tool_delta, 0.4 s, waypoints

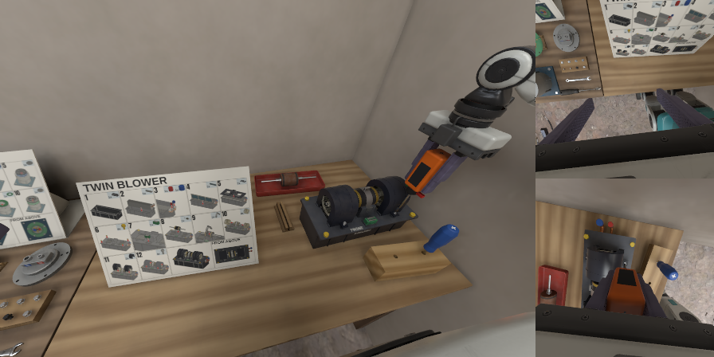R 401 321 346, -2 100 0, 25 0 -97, 42. L -375 175 88, 0 100 0, 97 0 25, 128. Base. Camera 562, 0 67 74, 100 0 0

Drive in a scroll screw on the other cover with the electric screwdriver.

R485504473500500506490 L500500500
